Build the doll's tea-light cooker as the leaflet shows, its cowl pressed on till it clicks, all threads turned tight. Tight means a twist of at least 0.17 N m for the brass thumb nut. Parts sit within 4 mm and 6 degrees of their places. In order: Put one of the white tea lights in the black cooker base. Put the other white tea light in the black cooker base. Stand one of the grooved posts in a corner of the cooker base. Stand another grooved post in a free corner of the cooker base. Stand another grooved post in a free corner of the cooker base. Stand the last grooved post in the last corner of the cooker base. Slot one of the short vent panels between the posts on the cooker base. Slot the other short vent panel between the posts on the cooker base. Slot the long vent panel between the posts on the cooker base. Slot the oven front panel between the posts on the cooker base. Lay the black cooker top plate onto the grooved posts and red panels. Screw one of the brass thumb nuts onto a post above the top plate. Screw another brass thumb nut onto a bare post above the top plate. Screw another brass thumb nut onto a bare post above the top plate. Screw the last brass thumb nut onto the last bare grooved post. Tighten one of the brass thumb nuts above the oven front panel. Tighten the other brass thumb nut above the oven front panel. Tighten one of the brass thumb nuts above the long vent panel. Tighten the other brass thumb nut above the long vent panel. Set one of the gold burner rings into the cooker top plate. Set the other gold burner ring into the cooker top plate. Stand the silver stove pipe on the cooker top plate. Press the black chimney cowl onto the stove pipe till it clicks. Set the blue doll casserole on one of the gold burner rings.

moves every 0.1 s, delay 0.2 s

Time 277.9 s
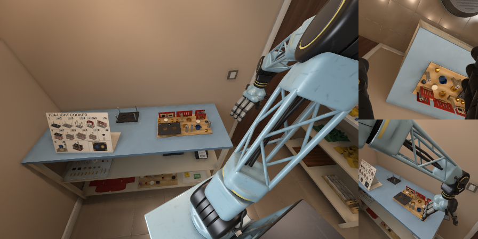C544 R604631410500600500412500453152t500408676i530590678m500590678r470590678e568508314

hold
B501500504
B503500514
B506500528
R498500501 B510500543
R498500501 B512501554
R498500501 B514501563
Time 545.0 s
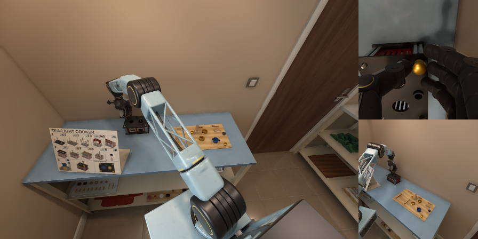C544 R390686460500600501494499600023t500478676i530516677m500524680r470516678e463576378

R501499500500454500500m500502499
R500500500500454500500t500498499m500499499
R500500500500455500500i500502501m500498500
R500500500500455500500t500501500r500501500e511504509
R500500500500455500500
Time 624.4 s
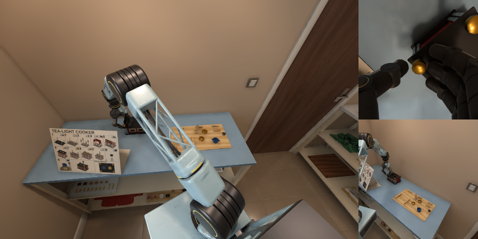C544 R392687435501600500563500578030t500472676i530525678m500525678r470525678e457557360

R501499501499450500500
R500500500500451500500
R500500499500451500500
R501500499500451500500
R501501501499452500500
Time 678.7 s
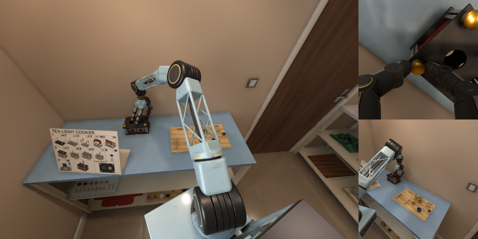C544 R430688464500600500431500427017t500478675i530612667m500518678r470612667e506566392

Ri500492505r500492505
hold
hold
hold
R501498500500501499500
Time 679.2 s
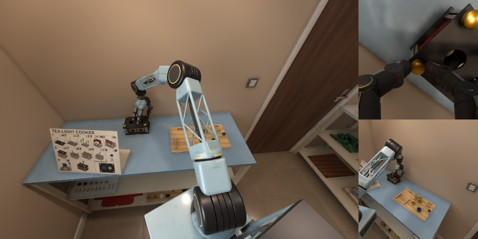C544 R430688464500600500432500427017t500478675i530600675m500518678r470600675e506566392

R501498500500506499500
R500498500500511500500
R500498500501514500500
R500498500501513500500
R500498500500508500500
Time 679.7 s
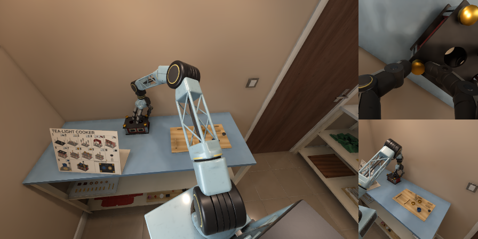C544 R430688464500600500424500435017t500478675i530599675m500518678r470599675e505566392

R501498500500503500500
hold
hold
hold
Rt500520491m500468484r500499500
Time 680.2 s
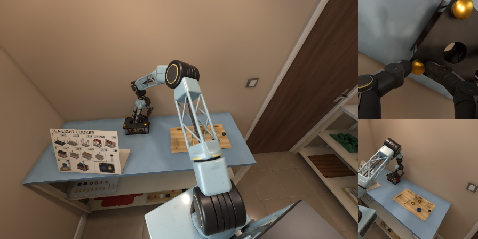C544 R430688464500600500418500442017t500478675i530599675m500518678r470599675e504565391

Rt500509497m500485495
Rt500499500m500499500r500501500
R500498500500498500500m500501500r500501500
R500499500500487500500
R500500500500475500500t500500499m500500499
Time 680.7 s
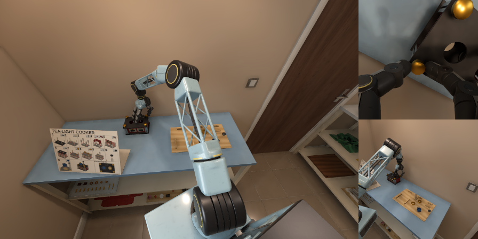C544 R430688464500600500418500442020t500477676i530599675m500520679r470599675e504565391

R500500499500468500500t500498499m500500499
R500500499500469500500t500494500i500505497m500505499r500504497
R501500500500480500500t500493500i500514491m500506499r500513492
R500500500500492500500t500496501i500515490m500505500r500519487
Rt500499500i500515489m500502500r500516489
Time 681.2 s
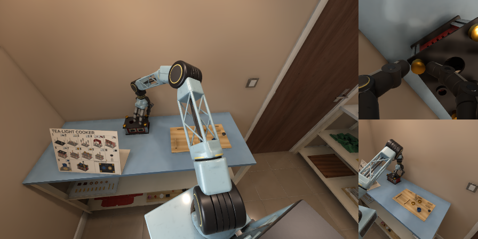C544 R430688464500600500451500413027t500473675i530602674m500524678r470601674e507567393

Ri500513490r500513490
Rt500501500i500510492
Rr500505496
R500501500
Rr500501499
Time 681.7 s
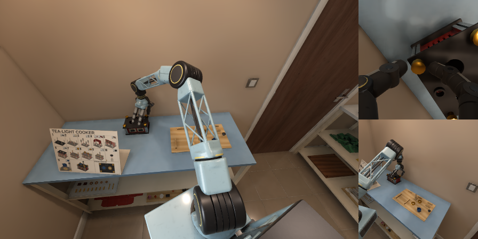C544 R430688464500600501454500411033t500471675i530623659m500527678r470623659e507567393

Ri500501499
hold
Rr500503497
hold
Rt500503500m500497500r500503497
Rt500504500m500496500
Rt500504500
Rt500504500m500496500
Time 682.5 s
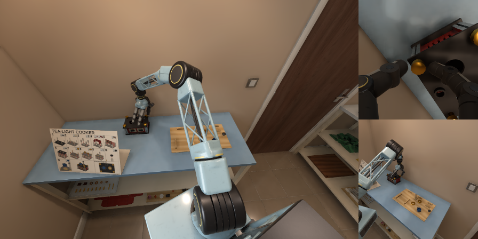C544 R430688464500600501454500411031t500472676i530624657m500526678r470622659e507567393

Rt500504500m500496500r500503497
Rt500504500m500496500
R500500499500509500500t500499500m500499500
R500500499500523500500t500508497i500497503m500487495r500502498e495498498
R500500500500526500500t500516494i500494505m500475489r500498501
R500500500500515500500t500523490i500493506m500467484r500495504
